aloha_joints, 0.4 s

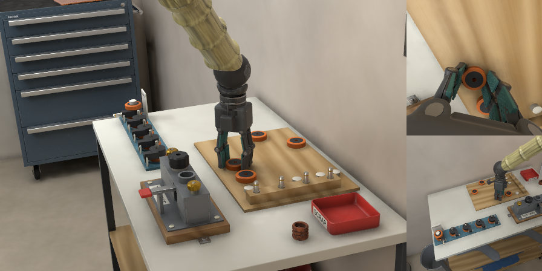R joints 104 24 37 86 -67 -46 -2, 815 -188 28, -1 0 -100, 74 -67 0, 47. Torso joints 810. Camera 311 -1546 686, 28 88 -38, 95 -32 -6
[1.813, 0.426, 0.641, 1.494, -1.174, -0.800, -0.038, 0.42, 0.810]

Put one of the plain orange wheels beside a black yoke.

[1.857, 0.410, 0.636, 1.528, -1.154, -0.808, 0.015, 0.33, 0.810]
